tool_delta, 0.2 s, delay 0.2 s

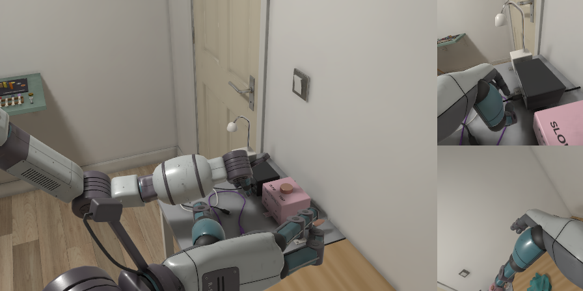R 41 381 453, 21 26 94, 98 -2 -21, 119, tips 21 -14 152, 30 130 154, 6 130 155. L 77 962 1297, 31 94 17, 47 1 -88, 9, tips 23 -37 133, 26 -80 135, 9 -54 92. Base. Camera 994, -1 51 86, 100 1 0

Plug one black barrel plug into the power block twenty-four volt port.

R499502500500500500500t500500500 L500501502500500500497t501498500i501504500m500500500 B500500500
